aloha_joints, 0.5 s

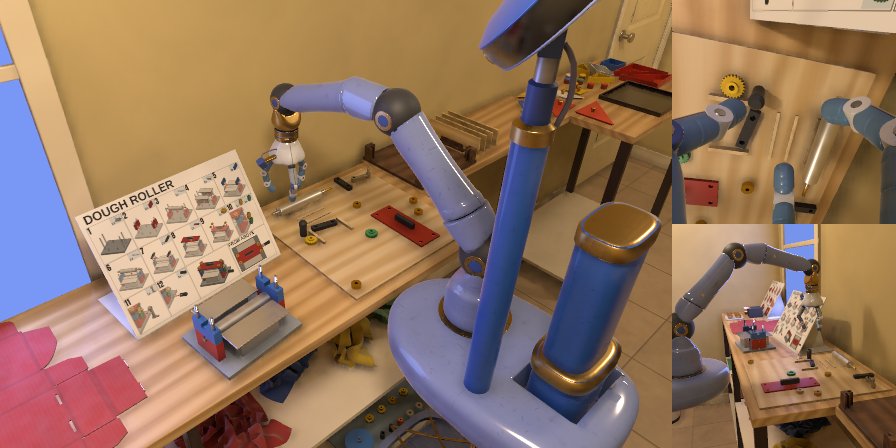R joints -12 37 -5 70 5 71 26, 614 96 156, 4 3 -100, 94 -33 3, 64, tips 0 -40 147, 34 20 146, -34 20 146. Torso joints 517. Base. Camera -396 796 909, 62 -53 -58, -66 -75 -1
[-0.218, 0.644, -0.093, 1.217, 0.080, 1.242, 0.454, 0.45, 0.000, -0.040, 0.147, 0.034, 0.020, 0.146, -0.034, 0.020, 0.146, 0.517, 0.000, 0.000, 0.000]

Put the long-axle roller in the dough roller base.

[-0.038, 0.960, -0.051, 0.854, 0.044, 1.269, 0.069, 0.45, 0.000, -0.039, 0.147, 0.034, 0.019, 0.146, -0.034, 0.019, 0.146, 0.517, 0.000, 0.000, 0.000]
